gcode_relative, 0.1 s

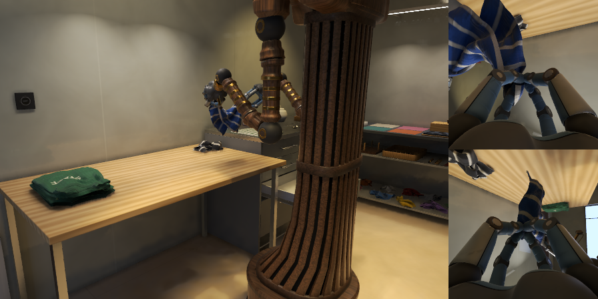R 550 -158 1150, 48 67 -57, -35 74 58, 8, tips 0 -13 174, 14 0 174, -1 14 174, -9 -4 172. L 605 94 1177, 75 -39 -52, -1 79 -61, 2, tips 0 12 175, 9 1 173, 2 -10 174, -10 3 174. Base. Camera -762 1408 1319, 67 -71 -22, -72 -69 0

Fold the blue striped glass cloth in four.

T1 G91 G1 X-1.6 Y0.1 Z-7.8 A0.7 B-0.3 C0.0 S0.0
T2 G91 G1 X-1.0 Y-2.9 Z10.6 A0.6 B0.8 C2.3 S0.0
